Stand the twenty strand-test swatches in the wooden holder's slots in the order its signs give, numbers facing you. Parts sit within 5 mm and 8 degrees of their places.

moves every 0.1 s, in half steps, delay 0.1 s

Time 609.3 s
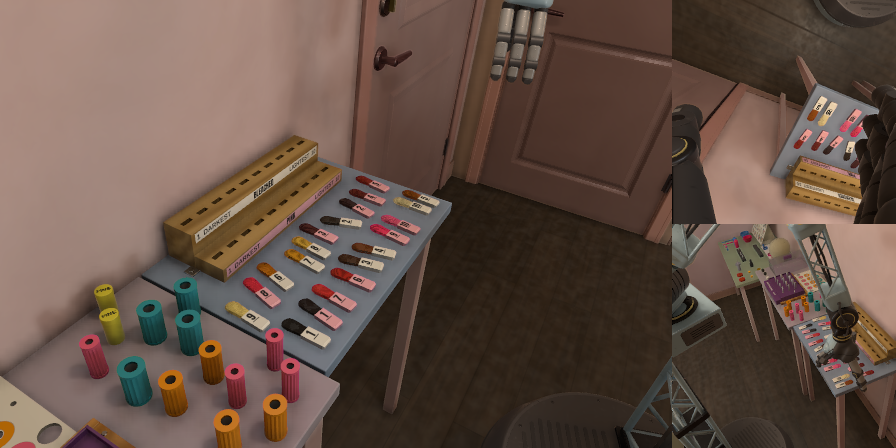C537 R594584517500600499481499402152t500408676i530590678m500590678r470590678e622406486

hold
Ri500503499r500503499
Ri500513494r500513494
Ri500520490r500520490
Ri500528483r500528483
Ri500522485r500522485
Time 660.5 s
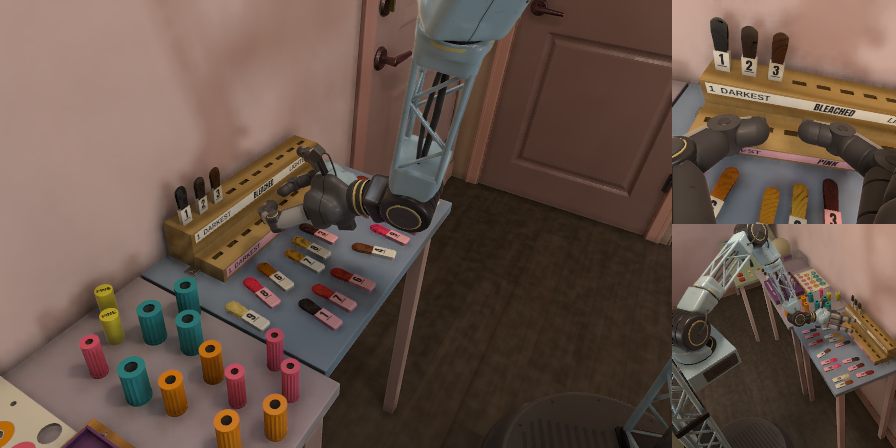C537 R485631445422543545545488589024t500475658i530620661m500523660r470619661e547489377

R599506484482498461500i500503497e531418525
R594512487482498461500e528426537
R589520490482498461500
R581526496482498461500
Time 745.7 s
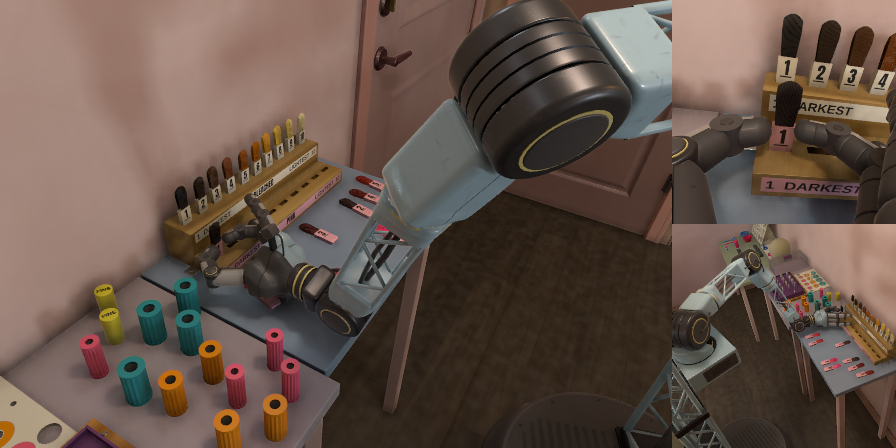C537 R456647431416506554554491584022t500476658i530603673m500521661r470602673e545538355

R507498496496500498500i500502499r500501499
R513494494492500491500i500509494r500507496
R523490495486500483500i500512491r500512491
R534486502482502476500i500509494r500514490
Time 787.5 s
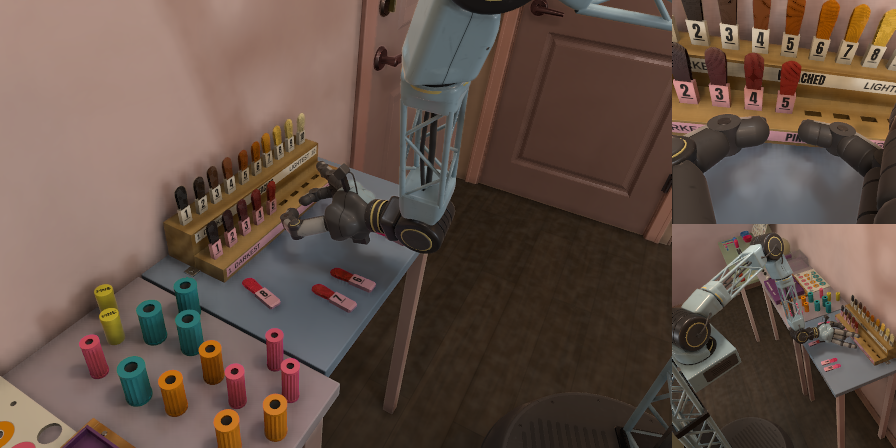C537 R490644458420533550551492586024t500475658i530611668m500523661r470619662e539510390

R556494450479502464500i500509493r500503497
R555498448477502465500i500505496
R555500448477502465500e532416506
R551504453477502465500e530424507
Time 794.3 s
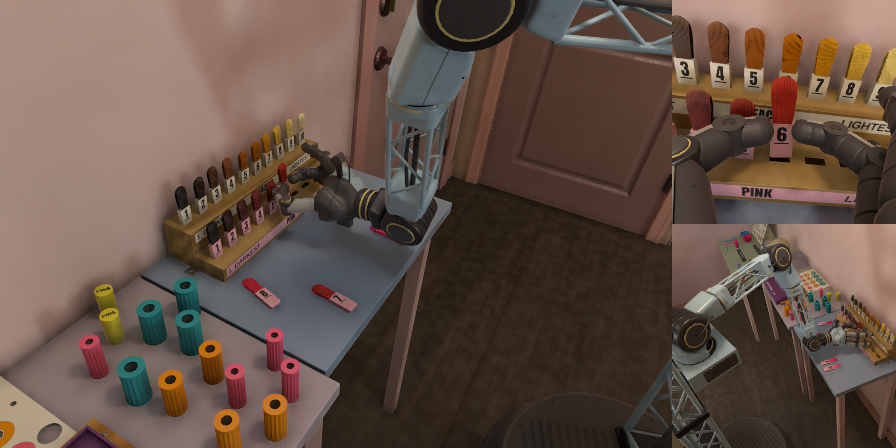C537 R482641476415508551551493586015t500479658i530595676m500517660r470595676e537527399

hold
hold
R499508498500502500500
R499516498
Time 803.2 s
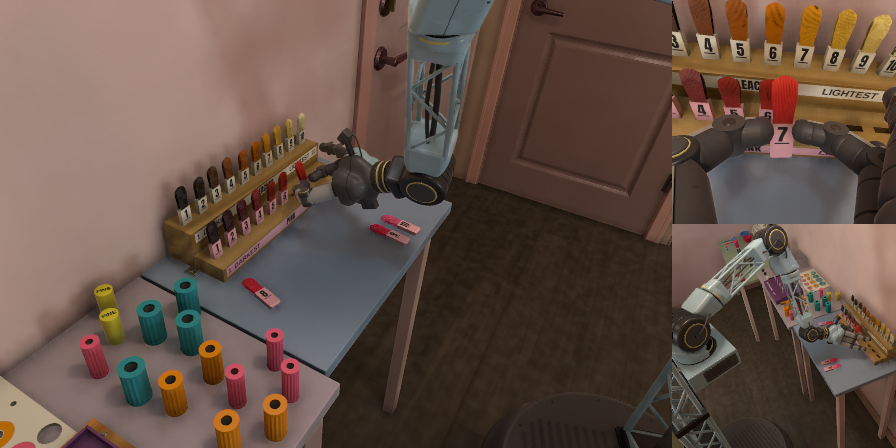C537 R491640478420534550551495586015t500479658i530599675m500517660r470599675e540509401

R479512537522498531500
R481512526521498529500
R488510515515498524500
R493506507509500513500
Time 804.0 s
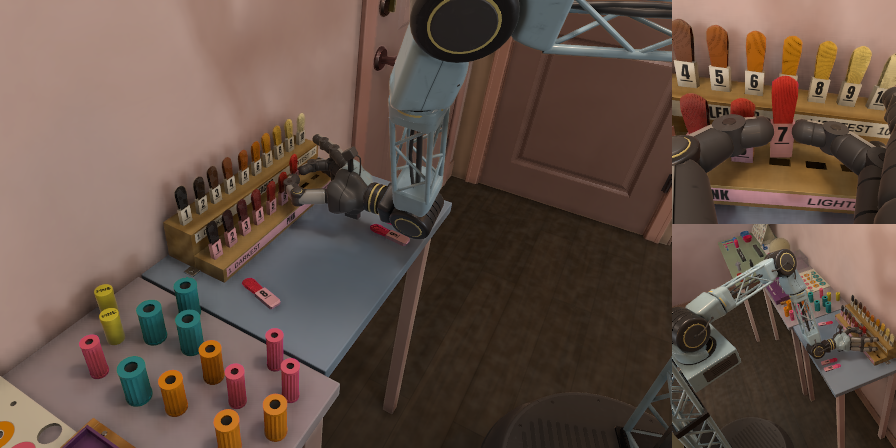C537 R487641485415507552551493586015t500479658i530599675m500517660r470599675e538530405

R498508501500506500500
R497516502500510500500
R497520502e500518496
R501516502
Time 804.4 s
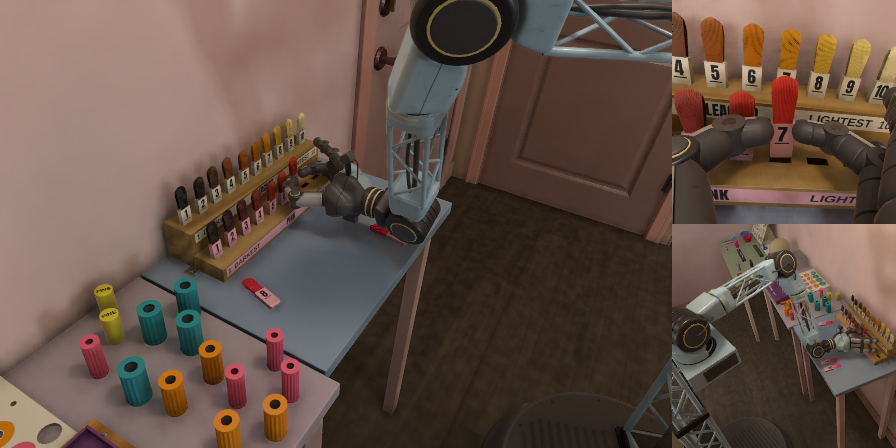C537 R486644485417506555555493583015t500479658i530599675m500517660r470599675e537532405

R502512499
R500510500
R500510500502500499500
R500506500
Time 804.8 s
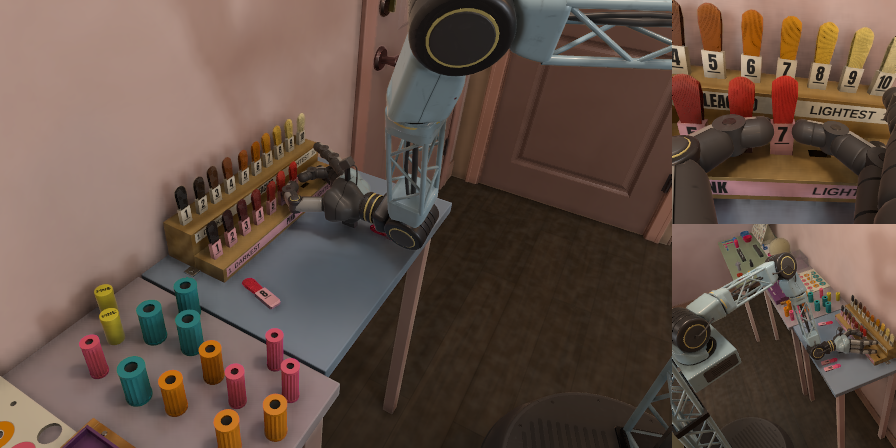C537 R487647485417506555555492583015t500479658i530599675m500517660r470599675e537534405

R500502500
hold
hold
R501500502t500502499m500496498
R503500501500498500500t500499500m500499500
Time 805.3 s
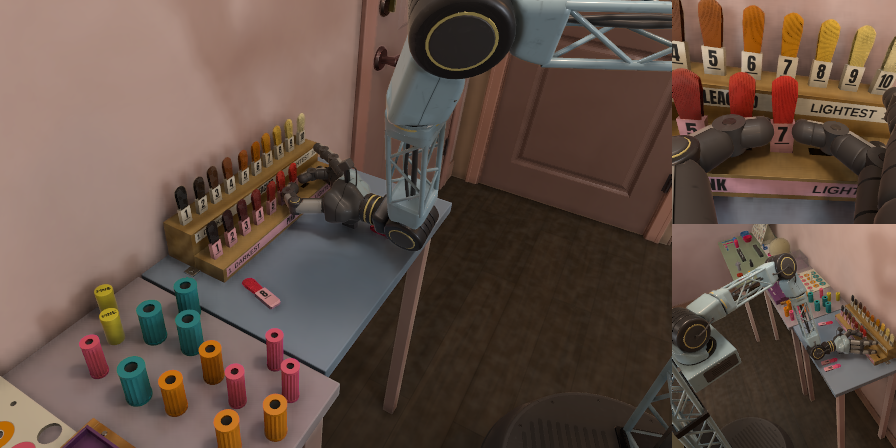C537 R487647485417507555555491583015t500479658i530599675m500517660r470599675e537534405

Rm500501500
Rt500499500
Rt500499500m500502500
Rt500498500m500502500
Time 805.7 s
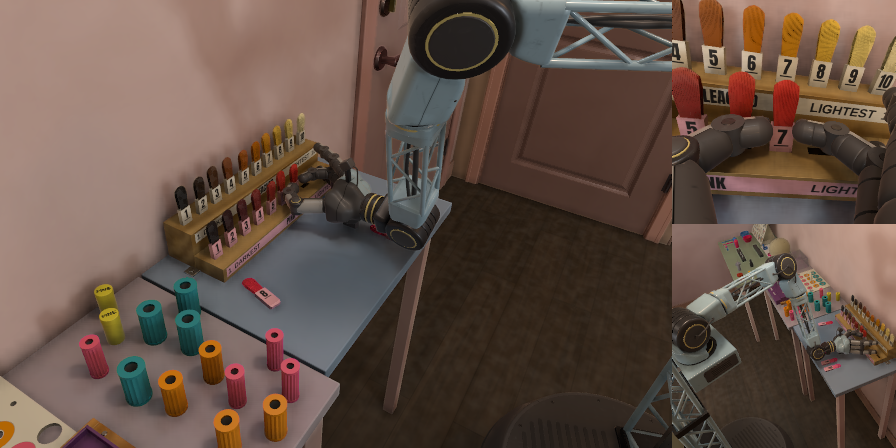C537 R487647485416507555554491584017t500478658i530599675m500518660r470599675e537534405

Rt500497500m500504500
hold
R503500498
R507498496496500498500
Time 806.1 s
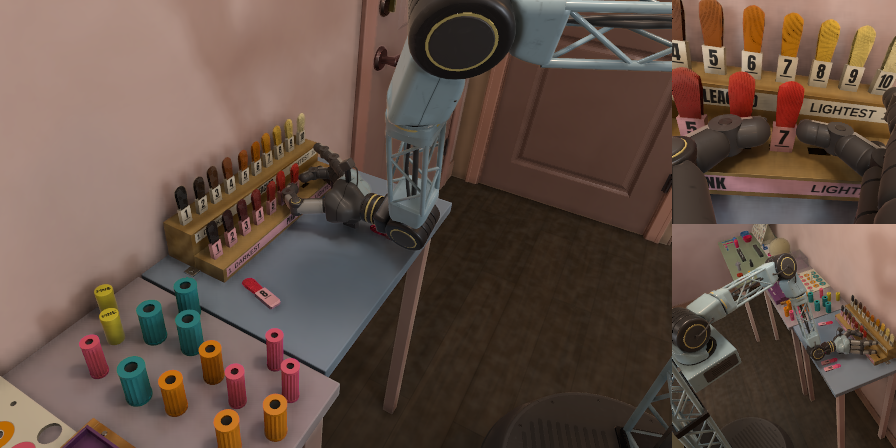C537 R487647485416507555554491584023t500475658i530599675m500522661r470599675e537534405

R512496492490500492500
R516490488486502485500r500501500
R516486478481502479500
R515484464477502475500i500505497m500501500r500505497
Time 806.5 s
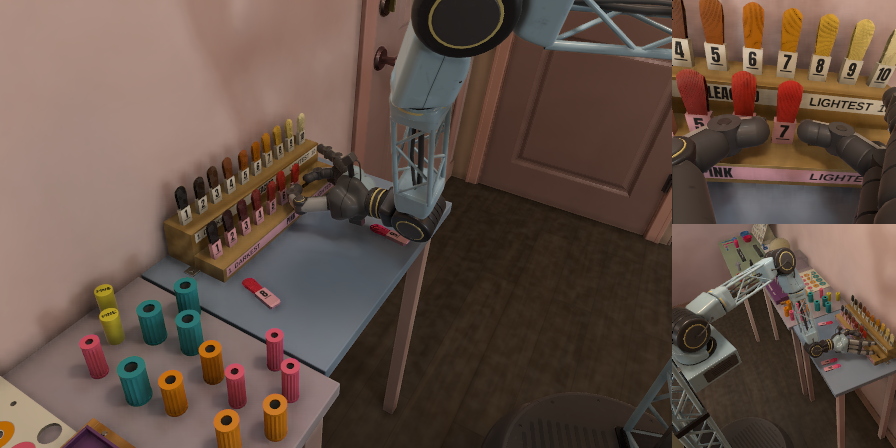C537 R490646482418520554554494584024t500475658i530599675m500522661r470600675e538523404

R509484451474502471500i500514491r500510494e513392480
R504486440473504470500i500515490r500518488e518394476
R498490430473504470500t500501500i500515489r500515489e523396476
R493494423473504470500i500513490e525404477
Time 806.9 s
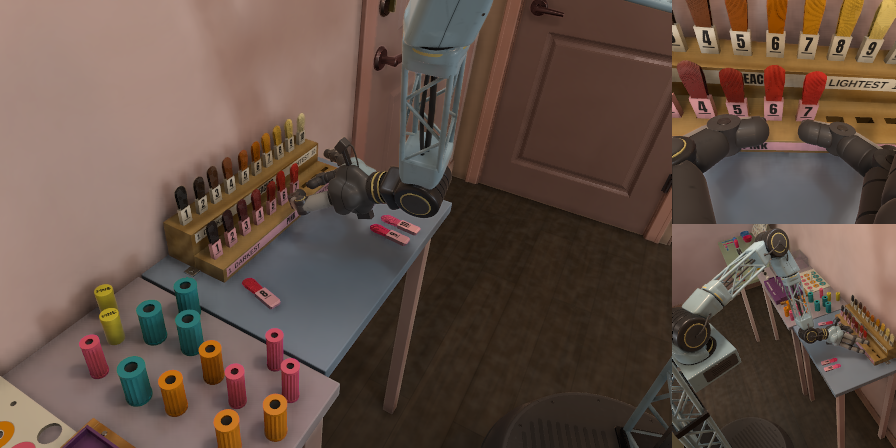C537 R491643469426546549555499583024t500475658i530614665m500523661r470615665e541501399

R491498420473504470500i500510492m500500499r500505496
R488500418474504471500r500506495
R486504419475504469500i500503497r500505496
R484506420475506469500r500505496
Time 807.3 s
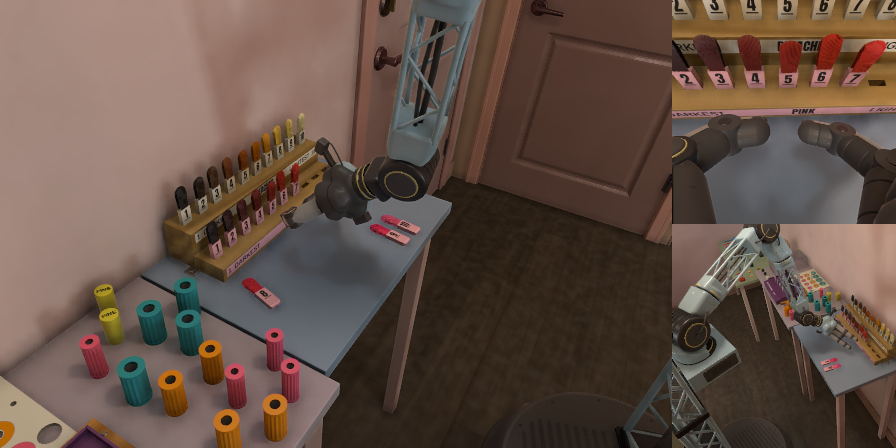C537 R490644452440569541558502582024t500476658i530623658m500523660r470618663e547485395

R481510422475506469500i500501499r500505496e517462475
R477514424475506469500r500505496
R472514427475506469500i500501500r500504496
R471516429476506470500
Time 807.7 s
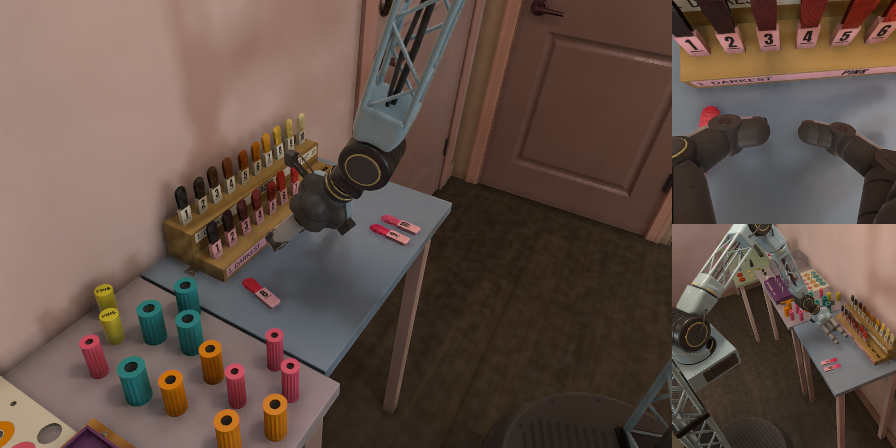C537 R485647435459586529562503578024t500476658i530625656m500523660r470623659e549480389

R468518432478506469500r500503497
R464520437477506467500
R465518446477506467500
R471518459478508469500r500504496
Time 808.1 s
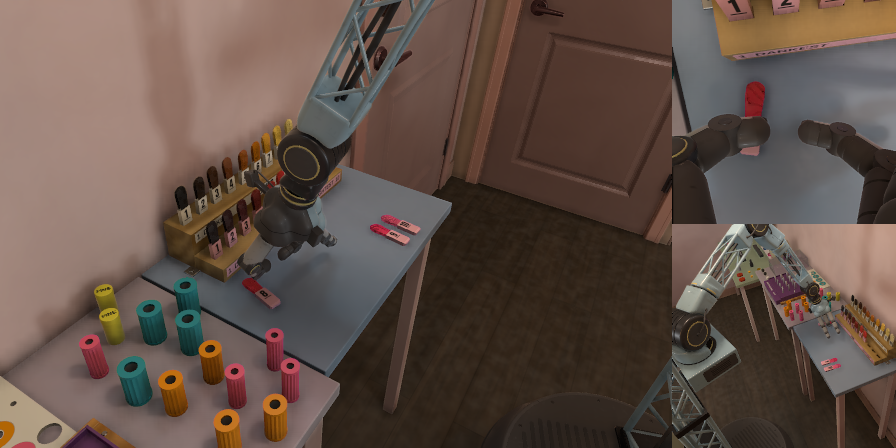C537 R479652421482597516567501574024t500476658i530625657m500523660r470622659e547485384

R476516470481506470500
R483512480483506473500
R490508492488504481500r500503497
R497504499491502489500e493518526
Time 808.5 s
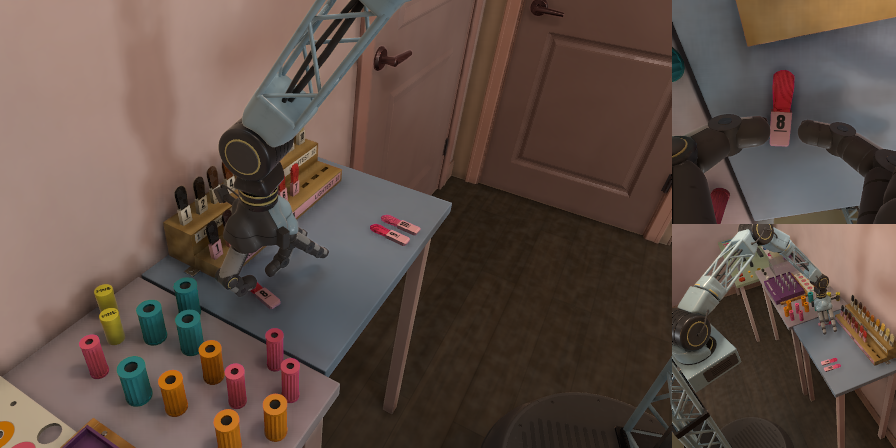C537 R475654416501600504570496571024t500476658i530625657m500523660r470622660e544495386

Rr500503497
R500500500
R500500500500500500500
R500500500
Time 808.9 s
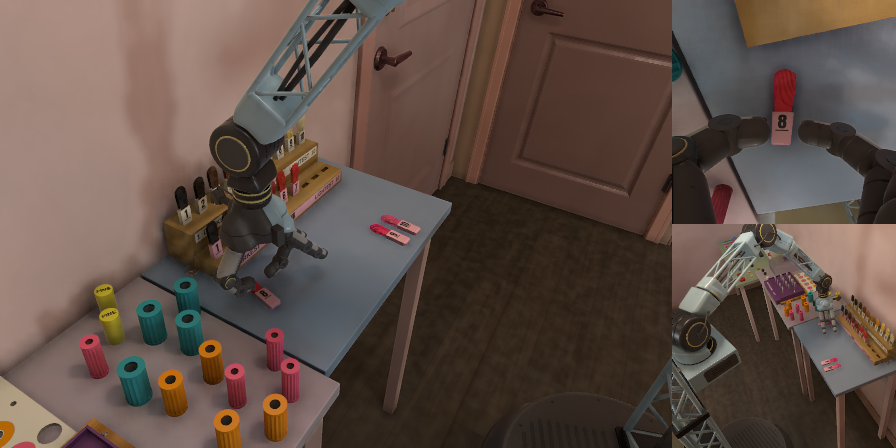C537 R476654415503600502570496571024t500476658i530625657m500523660r470621660e543496388

R500502500r500503497
R500510500
R499520498
R499526498r500503497
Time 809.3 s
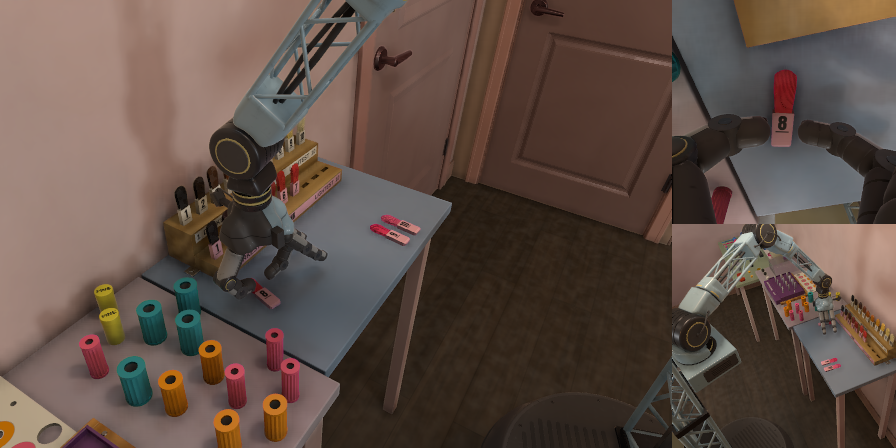C537 R476656415503600502570496571024t500476658i530625657m500523660r470620661e543496388

R500524500
R501518502r500503497
R500512500r500503497
Rr500503497
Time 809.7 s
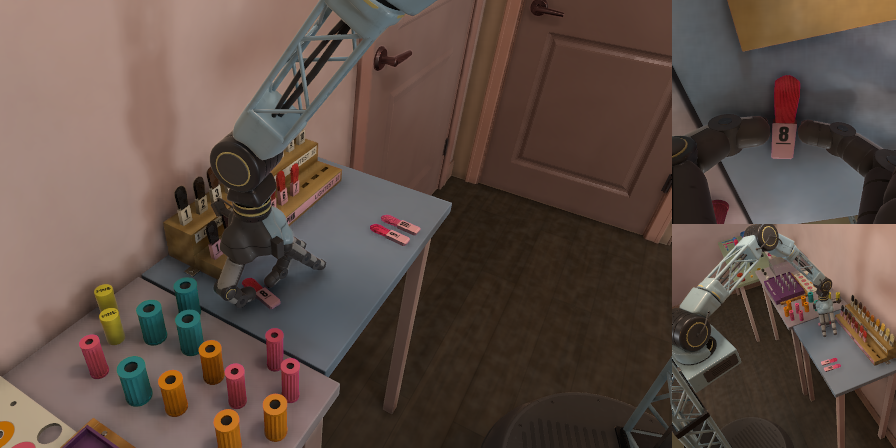C537 R475661415503600502570496571024t500476658i530625657m500523660r470618663e542501388

Rr500507494
hold
Rr500508493
Rt500502500m500498500r500503497
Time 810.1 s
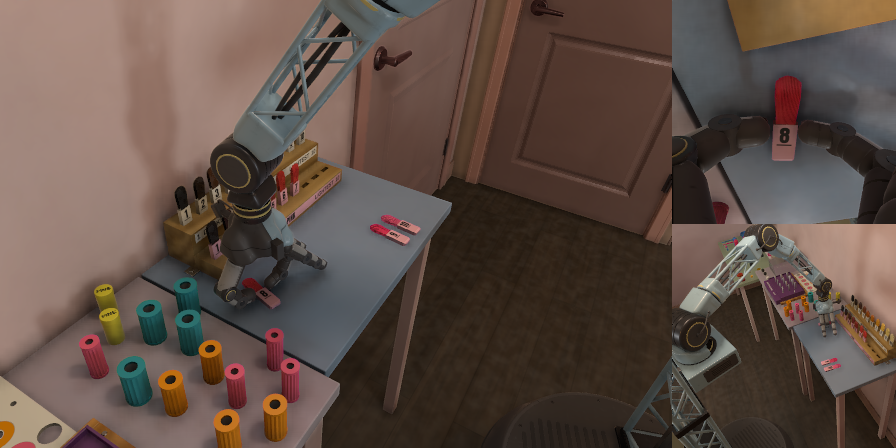C537 R475661415503600502570496571024t500476658i530625657m500523660r470624658e542501388

R501500502502502499500t500505500m500495500
hold
R499500498502500499500t500504500m500495500
R499500498502500496500t500498500m500500501
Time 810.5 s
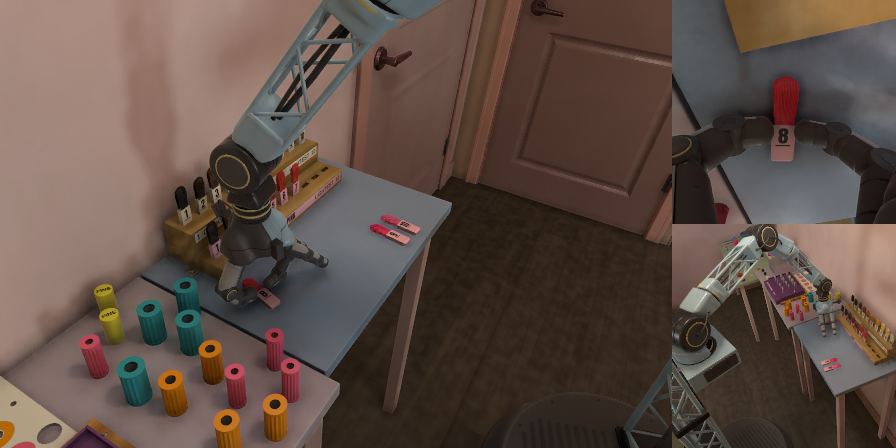C537 R475661415503600503571495571016t500479658i530625657m500519660r470625657e542501387

R500500500502500496500t500500499i500499501m500497498r500498501
R500500500503500498500t500501499i500496503m500496498r500493506
R500498500503500498500i500494505r500493506
R502496499503500498500t500503499i500494505m500495498r500493505
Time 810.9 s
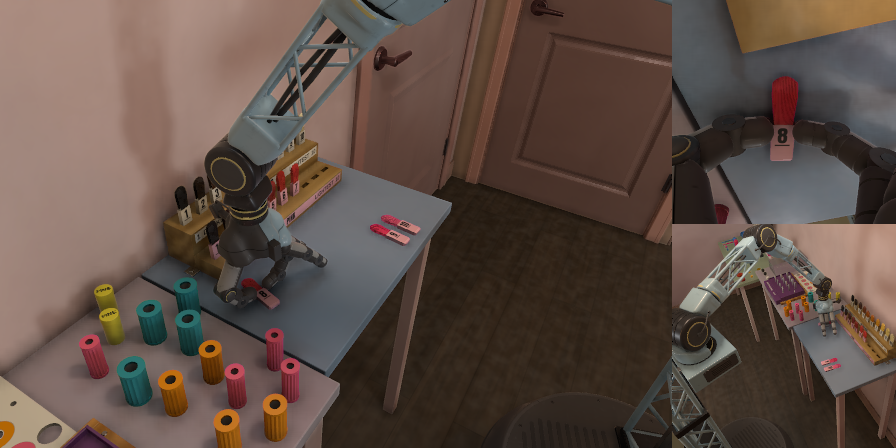C537 R475661415506600505570492571015t500479658i530621660m500518659r470620661e541503385

R500494500t500504498i500492506m500495498r500492506
R500492500502498503500i500492506m500494498r500492506
R504488502505496508500t500505498i500492506m500493497r500492505
R509484506510494515500i500492505r500492505
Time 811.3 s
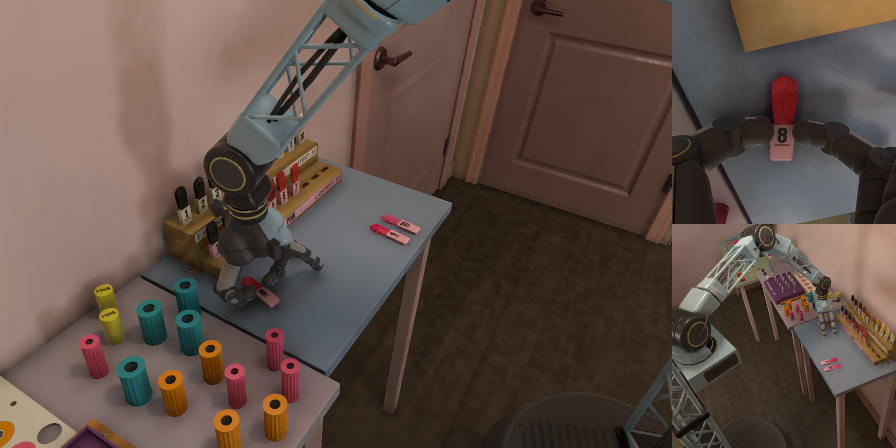C537 R476659416503600508570492571015t500479658i530612667m500517660r470610668e542501383

R512478519513494525500i500492505m500492497r500492505
R516472532518492531500i500492505r500492505
R522468550519492533500i500492504r500492504
R527464561521492532500i500494503r500493503
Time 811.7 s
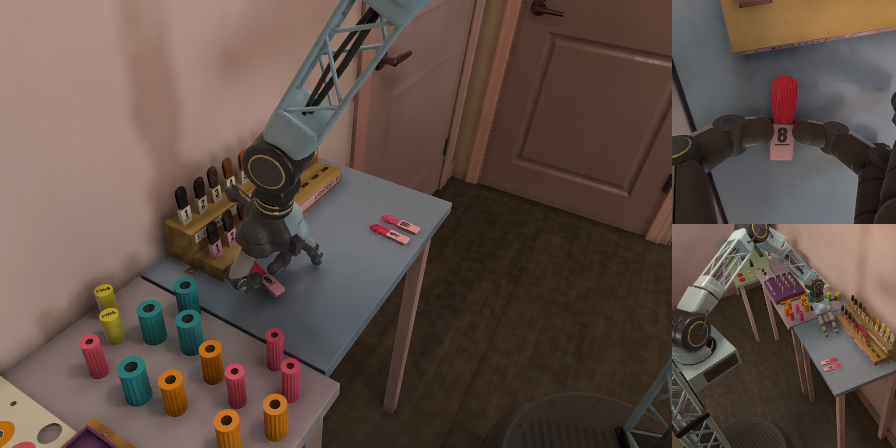C537 R478655421485597517567497574015t500479658i530604672m500517660r470602673e545492380

R532464575521492532500
R531464585521492532500i500495502r500497502
R528468591522492531500e508472557
R523470592522492531500e502488551
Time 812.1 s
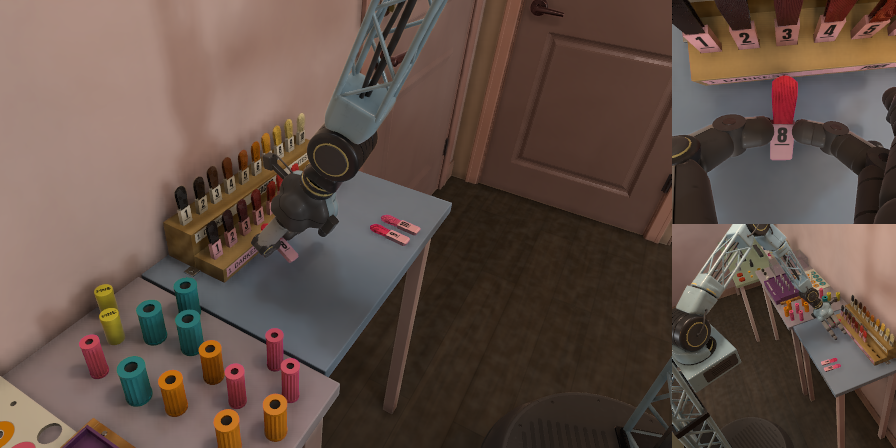C537 R484646440459586531562501579015t500479658i530596676m500517660r470596676e549480391

R521476591522492531500e496504550
R520482594522492531500e490520551
R519488597522494531500e484538546
R517492596523494533500e479552542
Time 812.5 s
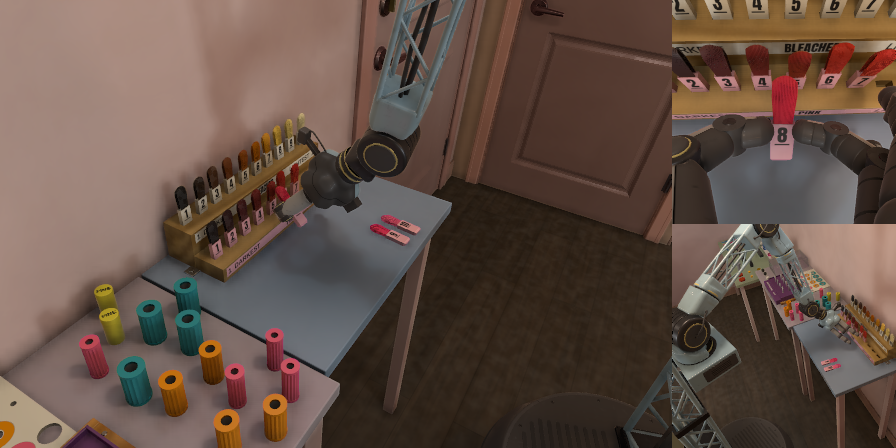C537 R488641461440568541557501582015t500479658i530595676m500517660r470595677e548483402

R516496595523494533500e476568544
R517502596525494531500e474580545
R515506593525494531500e475592542
R512508582525496531500
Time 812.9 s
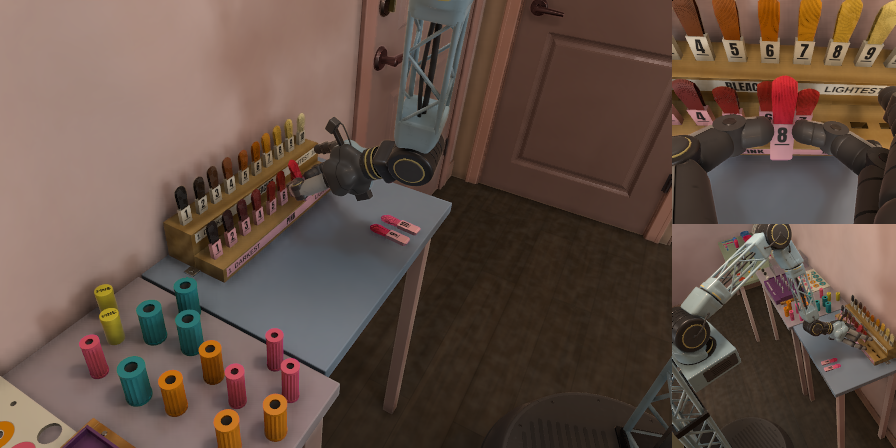C537 R491640481424545547553499585015t500479658i530595676m500517660r470595677e543498412

R508510568525496531500
R504510554525496531500
R500512538524498530500
R496512524522498526500e491596508
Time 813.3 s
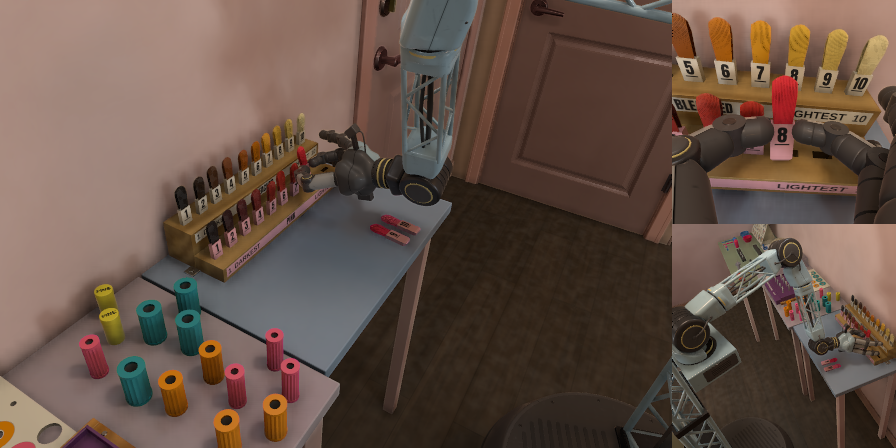C537 R492641492417523550551496586015t500479658i530595676m500517660r470595677e540513418

R496510512517500520500
R496506505510500512500
R498502501
hold
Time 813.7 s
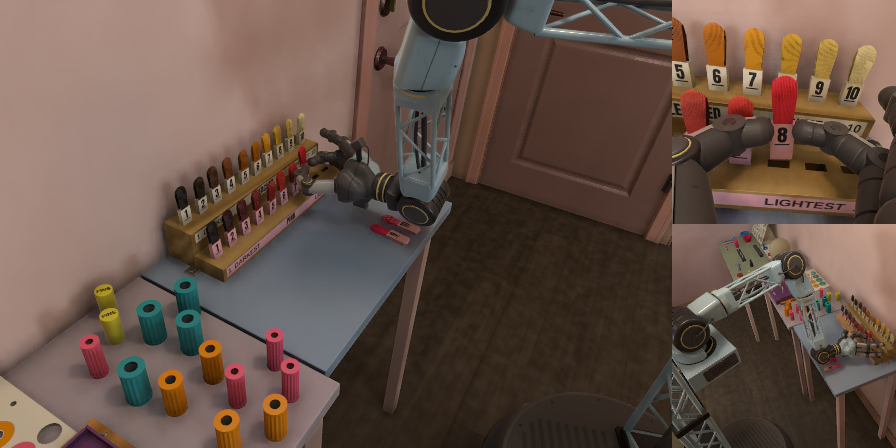C537 R491642495415507551551493586015t500479658i530595676m500517660r470595677e539528419

hold
R499506498501504502500
R500512496501508502500
R500516496
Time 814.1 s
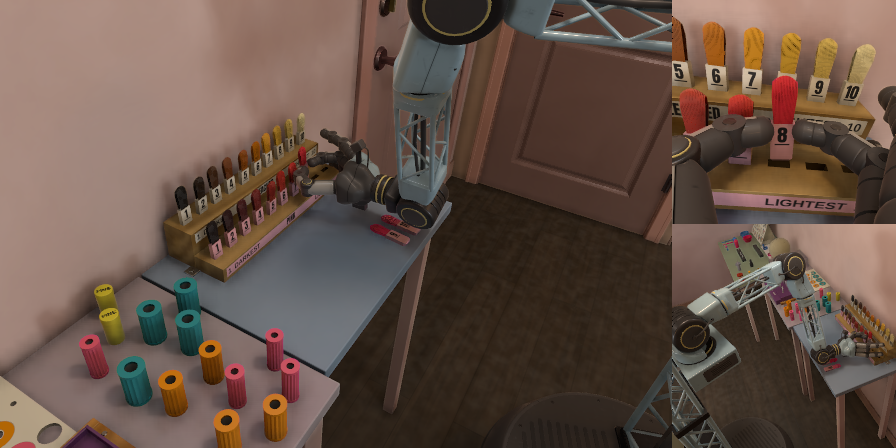C537 R491643494416506554553493584015t500479658i530595676m500517660r470595677e539530419

R500514500
R501512502
R500510500502500499500
R500508500
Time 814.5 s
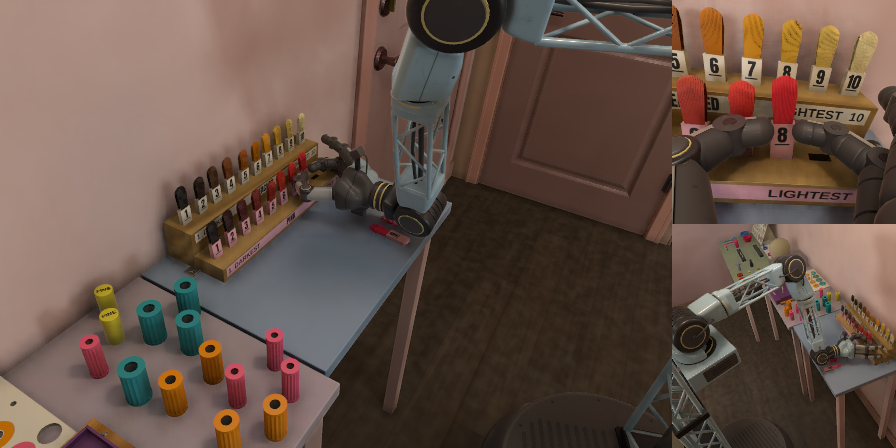C537 R491646494416506555554492584015t500479658i530595676m500517661r470595677e539532419

R500508500502500499500
hold
hold
hold
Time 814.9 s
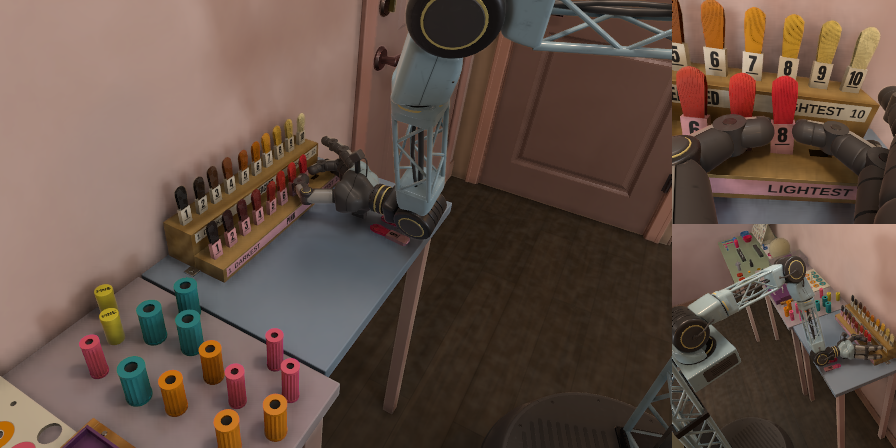C537 R492647494416506554554491584015t500479658i530595676m500517661r470595677e539533419

R501500502t500503499m500496498
R501500502500498500500t500500499m500499500
Rt500499500m500501500
hold
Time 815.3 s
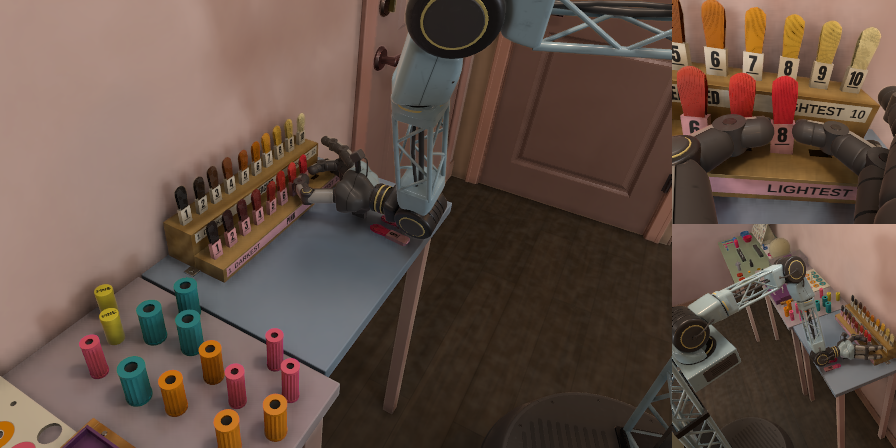C537 R492647494416506554553491584015t500479658i530595676m500517661r470595677e539533419

Rt500498500m500502500
Rm500502500
Rt500495500m500504500
R502500499t500495500
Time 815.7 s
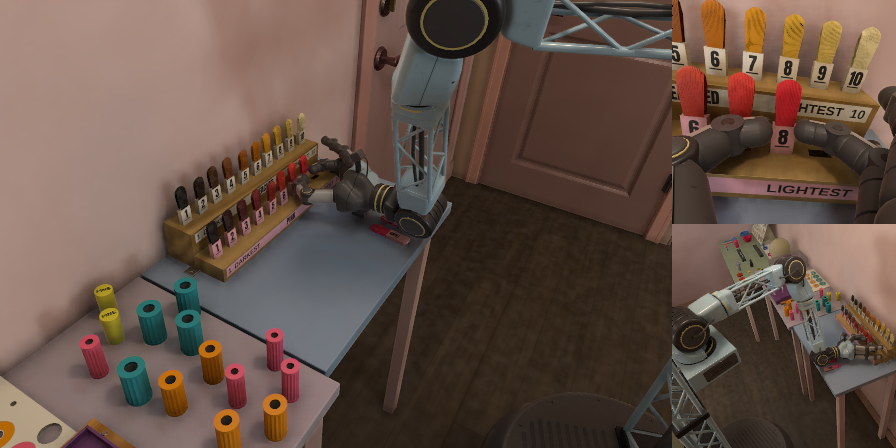C537 R492647494416506554553491584020t500477658i530595676m500520661r470595677e539533419

R505500497499500498500t500495500
R512498492498500497500t500498500
R525496487493500493500t500501500
R536492479488502484500i500507497m500501500r500507496e499452484
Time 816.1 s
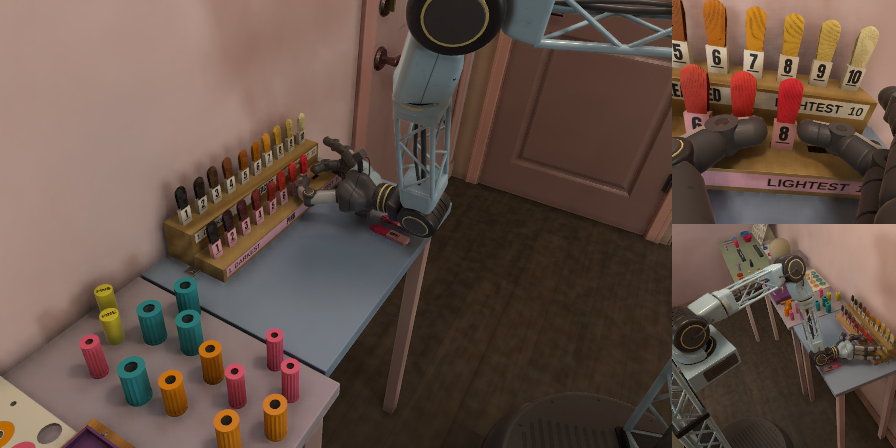C537 R495647493416510554553492584025t500473657i530595676m500522661r470595677e539530418

R547486472483502478500i500514493r500515492
R556484464479502471500i500516491r500517490
R559484462477500467500t500501500i500516490m500500499r500516490
R561488461477500467500i500515489r500514490e515400486
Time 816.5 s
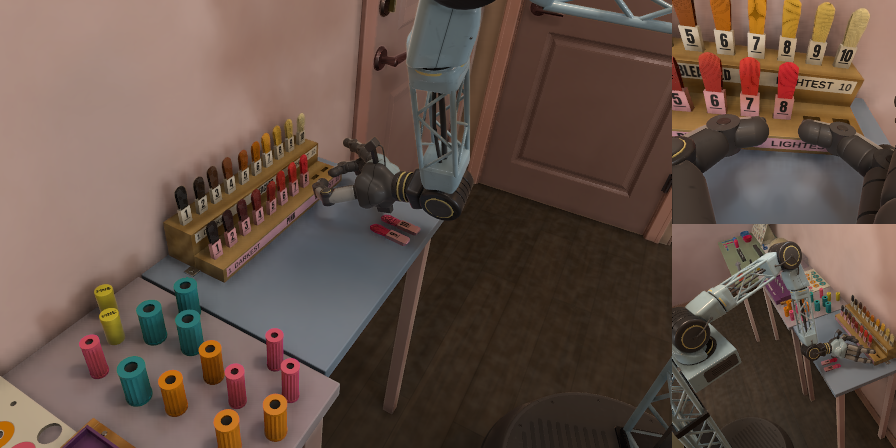C537 R506644485421533551552494585025t500475657i530612667m500523661r470612667e540512415

R562492460477502467500i500511491r500511491e519404488
R563494457476504466500i500507494r500507494e525404494
R561498458476502466500i500504496r500504496e527408497
R558500458476502466500i500503498
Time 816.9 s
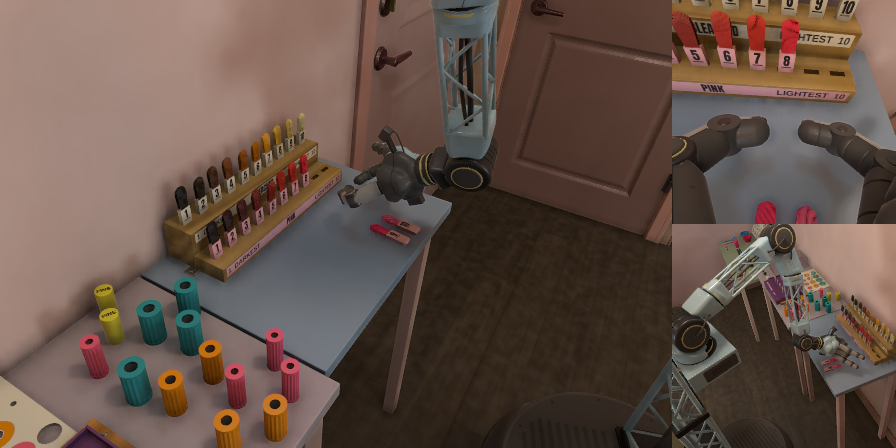C537 R518643477431556546553496585024t500475657i530622659m500523660r470620661e543497414

R555504460476502466500
R550508463476504466500r500505496
R546512468476504466500
R537514472476502466500
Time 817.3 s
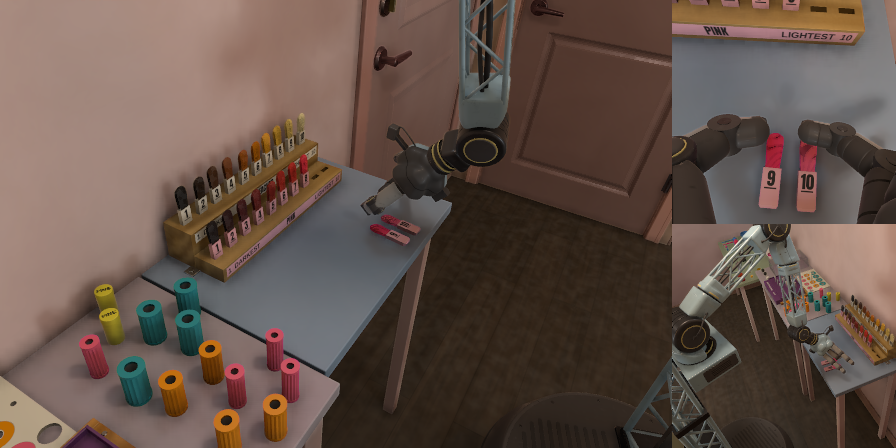C537 R531646468450580534554498584024t500475658i530625657m500523660r470624658e551478417

R530516476477502465500r500501499
R521518481477504465500
R512518485477504465500
R508520490475504464500
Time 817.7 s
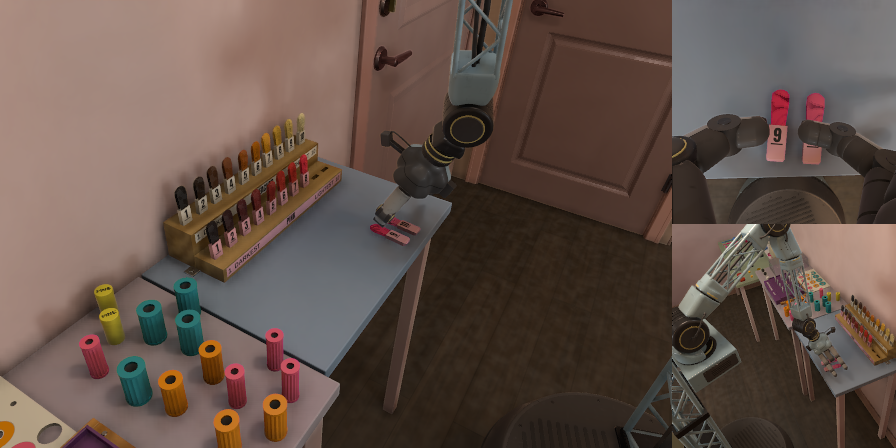C537 R537650463472594521556498583024t500475658i530625657m500523660r470625657e557471426

R502518496476502463500
R496516500477502465500
R493514500479504468500
R494510502482504471500
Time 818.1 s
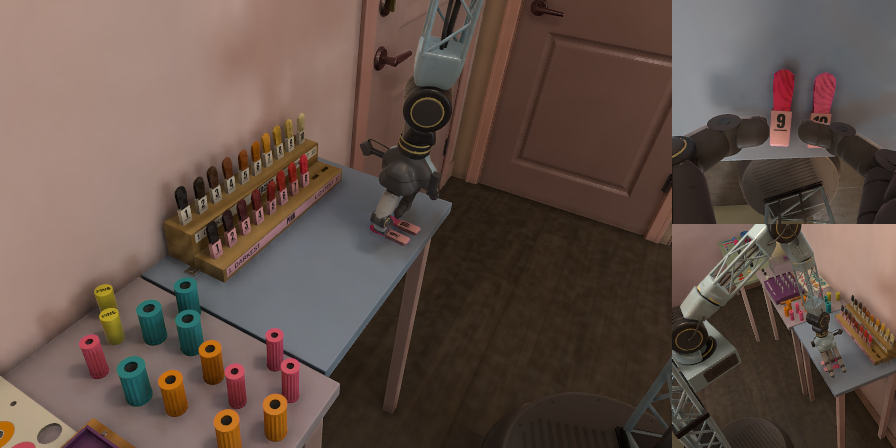C537 R537653462497600506558496582024t500475658i530625657m500523660r470625657e563471443

R495506503484502479500e522522567
R497504502490502488500
R498502501496500493500
hold
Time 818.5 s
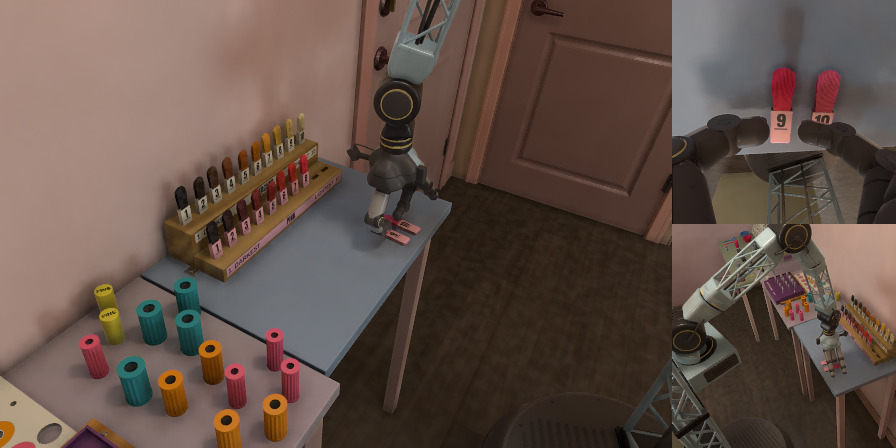C537 R537654462508600499558496581024t500475658i530625657m500523660r470625657e566475452

hold
hold
R500510500
R501520497
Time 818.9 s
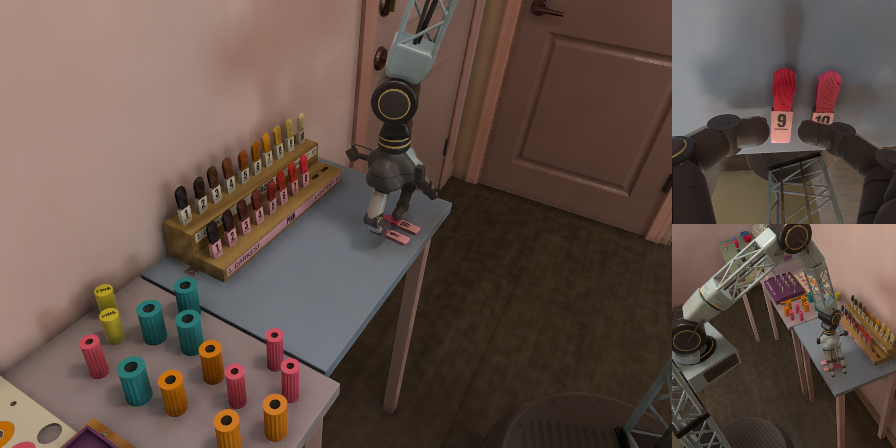C537 R537655462508600499558496581024t500475658i530625657m500523660r470625657e565476452

R502524499
R500524500
R500518500
R498512501
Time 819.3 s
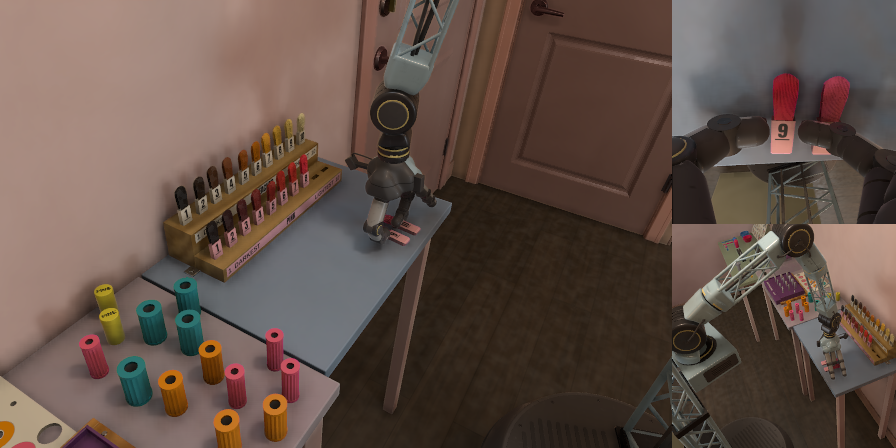C537 R537660462508600499558496581024t500475658i530625657m500523660r470625657e563480452

R500506500
hold
hold
hold
Rt500503500m500497500
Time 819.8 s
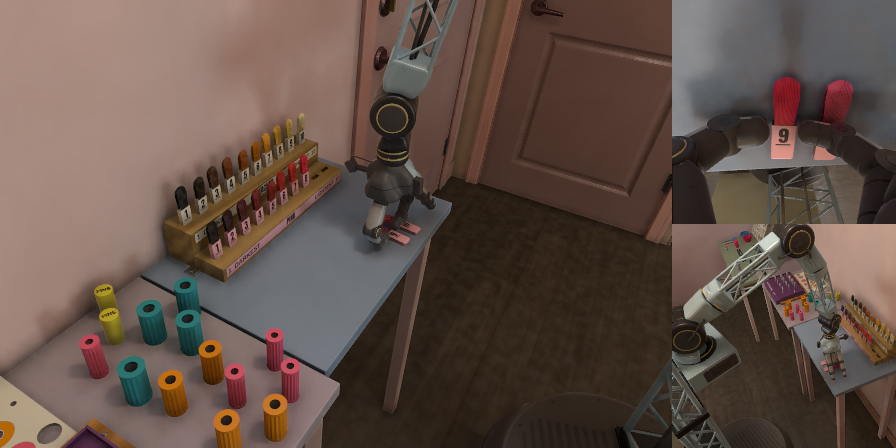C537 R537661462508600499558496581024t500475658i530625657m500522660r470625657e563480452

R500500500502500499500t500505500m500495500
hold
R499500498503500498500t500504500m500495500
R500498500503500498500t500499500m500499500
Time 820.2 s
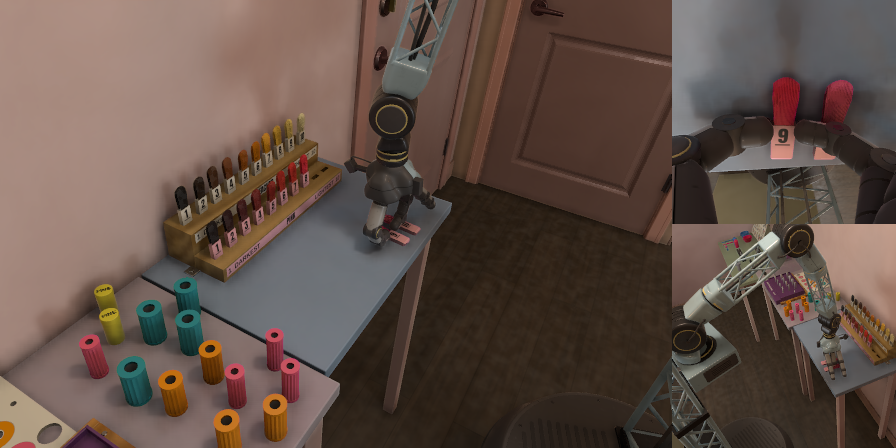C537 R537661462509600500558494581016t500479658i530625657m500519660r470625657e562480450

R499498498503500498500t500500499i500499501m500497498r500498502
R500498500503500498500t500501499i500496504m500496498r500495504
R500498500503500498500t500503499i500493506m500495498r500493506
R500496500i500492507m500494498r500492506
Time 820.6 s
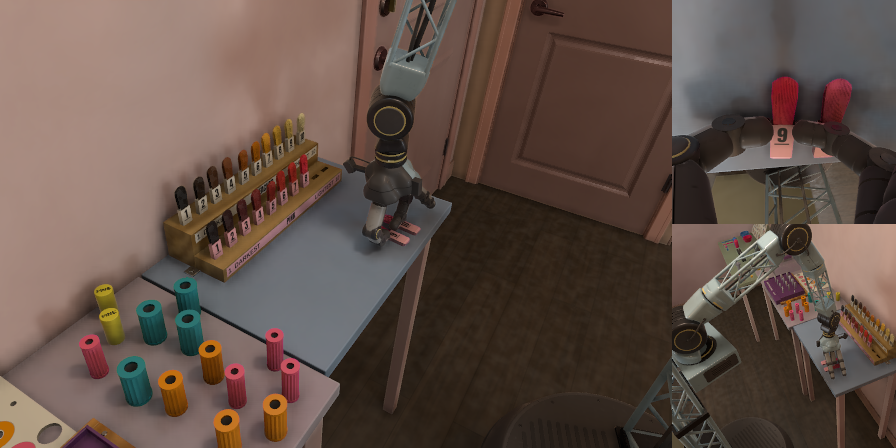C537 R537660462511599503558492581015t500478658i530621660m500517659r470620661e560480447

R502494499503500501500t500504498i500492506r500492506
R502488499505498508500t500505498i500492506m500492497r500492506
R502484499509498518500i500493505r500492505
R500478504515498526500i500492505r500492505
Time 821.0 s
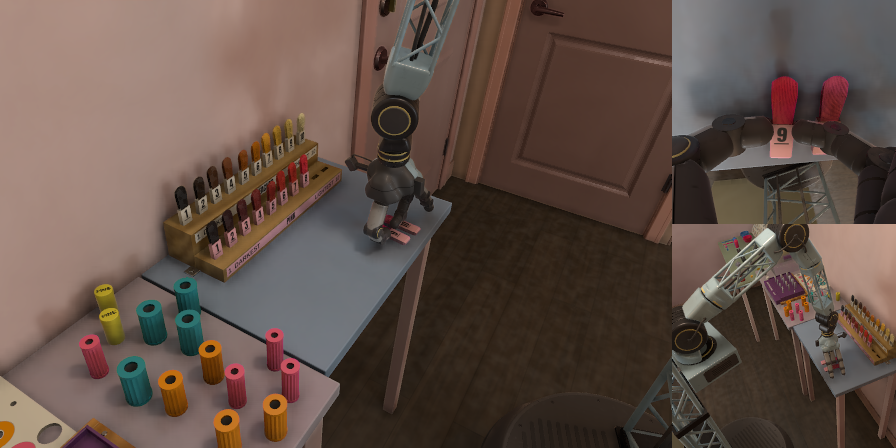C537 R537658462504600507558492581015t500479658i530612668m500517660r470611668e560477442

R498474508518496531500t500506497i500493504r500492505
R493468514519496533500i500494504r500492505
R488466522520496535500i500494503r500492504e481488419
R482464531520496535500e477500424
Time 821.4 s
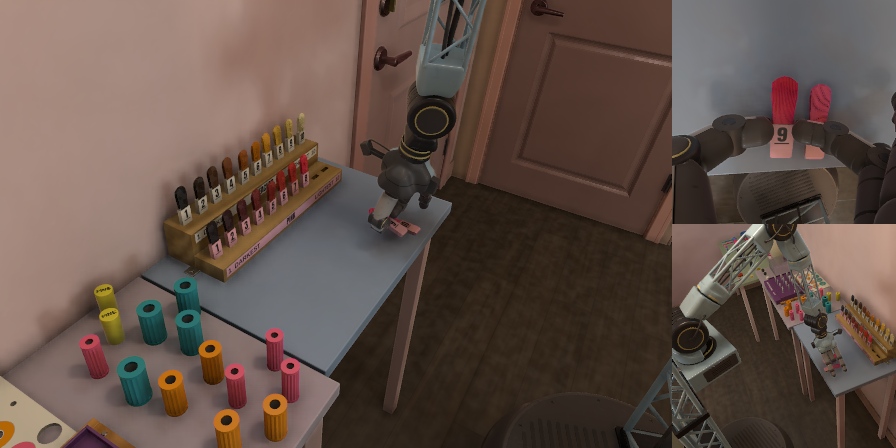C537 R535653464484597518557495582015t500479658i530605672m500517660r470602673e558472431

R476464537520496535500e478510436
R469466541520496535500i500496502m500492496r500496502
R464470547523496535500i500495502
R457474551523498535500
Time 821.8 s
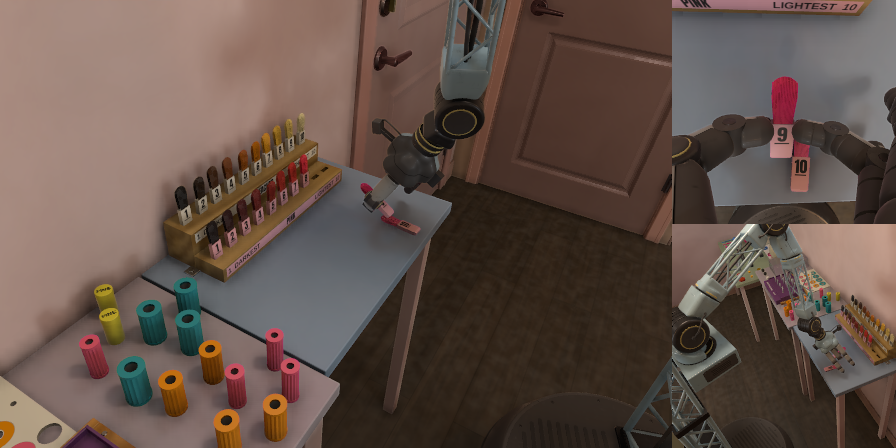C537 R528644474456584531555498583015t500479658i530598675m500517660r470596676e553475418

R451480553523498535500
R449486554520498535500e470564493
R449492554520496535500e469572501
R448496552523496535500
